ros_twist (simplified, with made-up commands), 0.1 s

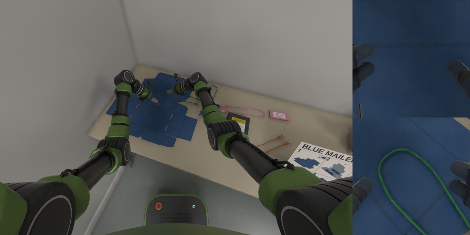R 788 15 876, 64 30 -71, 50 -86 8, 85, tips 0 -52 145, 12 51 146, -12 51 146. L 683 158 879, 32 -11 -94, -43 -90 -5, 83, tips 0 50 145, 12 -50 147, -12 -50 147. Base. Head 0 58. Camera 105 1 1621, 53 0 -85, 0 -100 0

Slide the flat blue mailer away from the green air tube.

right_twist: {linear: {x: -0.009, y: -0.001, z: -0.075}, angular: {x: 0.00, y: 0.00, z: 0.00}}
right_gripper: {position: 0.085}
right_thumb: {thumb_x: 0.000, thumb_y: 0.000, thumb_z: 0.000}
right_index: {index_x: 0.000, index_y: 0.000, index_z: 0.000}
right_middle: {middle_x: 0.000, middle_y: 0.000, middle_z: 0.000}
left_twist: {linear: {x: 0.000, y: 0.006, z: -0.072}, angular: {x: 0.00, y: 0.00, z: 0.00}}
left_gripper: {position: 0.083}
left_thumb: {thumb_x: 0.000, thumb_y: 0.000, thumb_z: 0.000}
left_index: {index_x: 0.000, index_y: 0.000, index_z: 0.000}
left_middle: {middle_x: 0.000, middle_y: 0.000, middle_z: 0.000}
cmd_vel: {linear: {x: 0.000, y: 0.000}, angular: {z: 0.00}}
head: {pan: 0.00, tilt: 0.00}
